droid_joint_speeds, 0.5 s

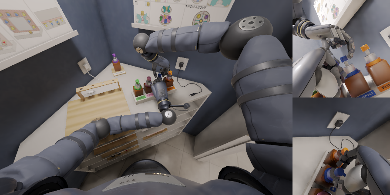R joints 109 9 -115 76 -92 101 -45, 592 -102 1018, -1 0 -100, 28 -96 0, 29, tips 15 25 124, 23 69 126, 6 68 126, -10 40 66, -21 39 59. L joints 45 -2 -83 92 -52 -95 87, 555 -97 978, 86 7 -51, -49 -16 -86, 0, tips 21 -44 80, 17 -47 124, 6 -44 74, -10 -41 66, -22 -39 60. Torso joints 690. Camera 126 -3 1395, 62 -3 -78, -4 -100 0

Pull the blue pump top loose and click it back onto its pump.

[0.00, 0.00, 0.00, 0.01, 0.00, 0.00, 0.01, 0.70, 0.000, 0.000, 0.000, 0.000, 0.000, 0.000, 0.000, 0.000, 0.000, 0.000, 0.000, 0.000, 0.000, 0.000, 0.000, 0.00, 0.00, 0.00, -0.03, 0.00, 0.02, 0.02, 1.00, 0.000, 0.000, 0.000, 0.000, 0.000, 0.000, 0.000, 0.000, 0.000, 0.000, 0.000, 0.000, 0.000, 0.000, 0.000, 0.000]
